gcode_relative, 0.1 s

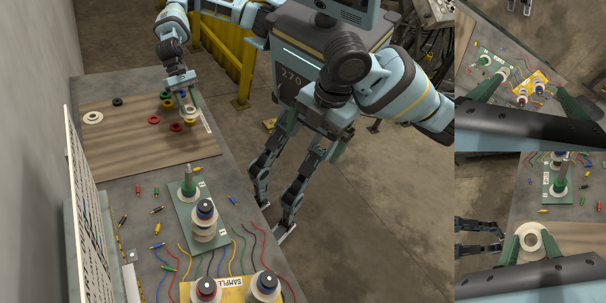R 446 -222 997, 8 63 -77, 99 -12 1, 42. L 506 268 1260, 0 0 -100, 0 100 0, 110. Base. Camera 1015 463 1755, -51 -44 -74, -72 69 9

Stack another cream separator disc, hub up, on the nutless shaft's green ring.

T1 G91 G1 X7.8 Y9.7 Z4.2 A-0.1 B0.0 C-4.4 S32.5
